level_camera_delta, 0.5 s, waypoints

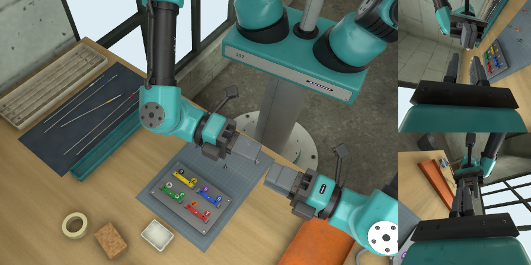R 106 599 355, 88 4 -47, -5 -98 -17, 1. L 142 600 301, -88 0 48, 8 99 15, 26. Camera 1630, 0 83 56, 100 0 0

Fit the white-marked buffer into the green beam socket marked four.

R500498500498501497499 L493500505499500500500
